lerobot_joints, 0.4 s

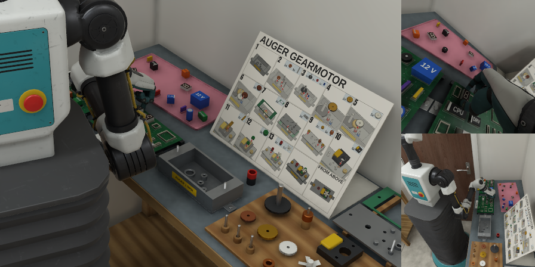R joints -7 12 109 -26 -93 72, 341 -387 34, -1 -3 -100, 27 -96 3, 15, tips 14 25 124, 15 66 125, 7 44 70, -10 41 62, -22 39 56. Torso joints 447. Base. Camera -1094 127 1039, 73 -36 -58, -40 -91 6
{"j1.pos": -6.6, "j2.pos": 11.5, "j3.pos": 109.4, "j4.pos": -26.3, "j5.pos": -93.1, "j6.pos": 72.4, "grip.pos": 16, "thumb_x.pos": 13.8, "thumb_y.pos": 24.8, "thumb_z.pos": 124.1, "index_x.pos": 15.0, "index_y.pos": 65.9, "index_z.pos": 125.3, "middle_x.pos": 6.5, "middle_y.pos": 43.9, "middle_z.pos": 69.6, "ring_x.pos": -9.8, "ring_y.pos": 41.2, "ring_z.pos": 61.8, "little_x.pos": -21.6, "little_y.pos": 39.3, "little_z.pos": 56.3, "t1.pos": 447.3, "forward.pos": 0.0, "left.pos": 0.0, "turn_left.pos": 0.0}

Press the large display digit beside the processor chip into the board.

{"j1.pos": -5.8, "j2.pos": 12.7, "j3.pos": 113.2, "j4.pos": -23.1, "j5.pos": -98.2, "j6.pos": 70.8, "grip.pos": 19, "thumb_x.pos": 13.9, "thumb_y.pos": 22.7, "thumb_z.pos": 124.1, "index_x.pos": 15.1, "index_y.pos": 70.1, "index_z.pos": 125.3, "middle_x.pos": 6.5, "middle_y.pos": 43.9, "middle_z.pos": 71.6, "ring_x.pos": -9.8, "ring_y.pos": 41.2, "ring_z.pos": 63.8, "little_x.pos": -21.6, "little_y.pos": 39.3, "little_z.pos": 58.3, "t1.pos": 447.3, "forward.pos": 0.0, "left.pos": -0.1, "turn_left.pos": 0.0}
